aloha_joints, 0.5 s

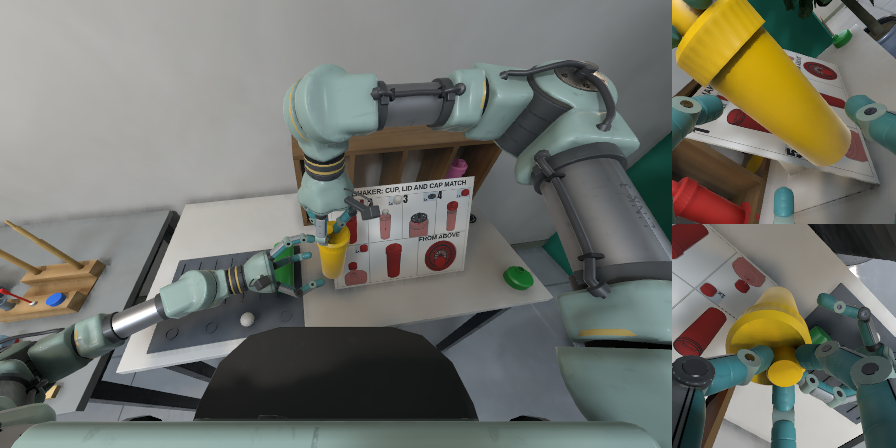R joints 105 12 -88 110 138 -109 23, 397 19 1098, 4 0 -100, -34 94 -1, 20, tips 0 -17 146, 16 9 146, -16 9 146. L joints 23 56 -55 126 120 -11 9, 398 60 987, 37 -93 -8, -90 -34 -26, 100, tips 0 58 147, 50 -29 147, -50 -29 147. Torso joints 411. Base. Head 0 48. Camera 104 2 1444, 67 0 -75, 0 -100 0
[0.409, 0.969, -0.965, 2.191, 2.103, -0.199, 0.152, 0.70, 0.000, 0.058, 0.147, 0.050, -0.029, 0.147, -0.050, -0.029, 0.147, 1.826, 0.210, -1.538, 1.912, 2.405, -1.908, 0.406, 0.14, 0.000, -0.017, 0.146, 0.016, 0.009, 0.146, -0.016, 0.009, 0.146, 0.411, 0.000, 0.000, 0.000, 0.000, 0.838]

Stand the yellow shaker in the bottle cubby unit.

[0.722, 0.879, -1.280, 2.126, 2.068, -0.078, 0.440, 0.70, 0.000, 0.057, 0.147, 0.051, -0.029, 0.146, -0.050, -0.029, 0.147, 1.823, 0.213, -1.533, 1.915, 2.405, -1.908, 0.398, 0.03, 0.000, 0.002, 0.136, -0.009, -0.005, 0.130, 0.009, -0.006, 0.129, 0.411, 0.000, 0.000, 0.000, 0.002, 0.838]
